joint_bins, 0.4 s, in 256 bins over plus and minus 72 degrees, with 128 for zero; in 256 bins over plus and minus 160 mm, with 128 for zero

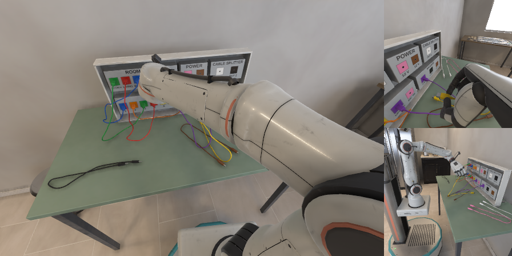R joints -31 -9 115 -74 83 114, 567 94 178, 52 8 -85, 18 -98 1, 1, tips 25 51 154, 26 81 157, 9 64 89, -14 61 80, -31 59 72. Torso joints 313. Base. Camera 22 149 583, 71 -7 -70, -10 -100 0

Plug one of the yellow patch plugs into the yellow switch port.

114 145 116 124 143 141 1 128 128 128 128 128 128 128 128 128 128 128 128 128 128 128 128 128 128 128
